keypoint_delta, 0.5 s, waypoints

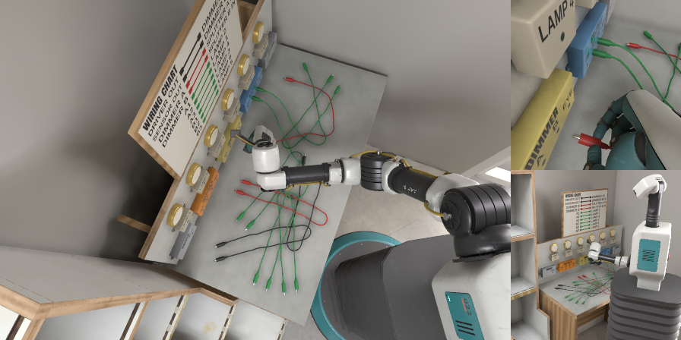R -90 1144 435, -48 87 5, 41 17 89, 1, tips 17 34 106, 19 56 108, 7 45 63, -11 43 56, -22 42 51. Base. Camera 1985, -6 96 29, 100 6 0

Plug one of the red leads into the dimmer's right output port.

R481498507503501506499500498t501505498i501495498m500500500r500500500l500500500 B500500500
